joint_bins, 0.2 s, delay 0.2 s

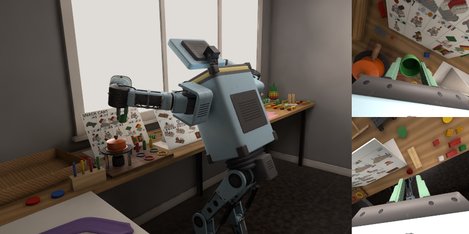R joints 138 72 -86 120 -70 109 -113, 377 -351 320, 0 0 -100, -26 -97 0, 31. L joints 132 60 -98 104 92 -89 56, 519 345 245, 18 3 -98, 22 -97 1, 49. Torso joints 430. Base. Camera -818 1179 584, 70 -67 -22, -70 -71 -4

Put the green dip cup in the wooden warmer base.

128 127 128 128 128 128 129 72 128 129 128 128 128 128 127 107 128 117 101 128
